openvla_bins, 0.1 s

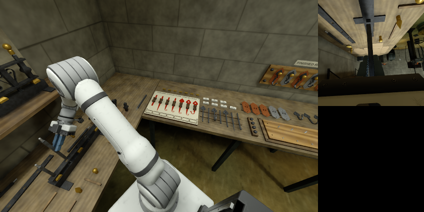R -499 203 610, -24 96 -14, 96 21 -19, 11. Base. Camera 774, 0 -72 -70

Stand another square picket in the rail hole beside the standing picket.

128 128 128 128 128 128 0 128 128 128
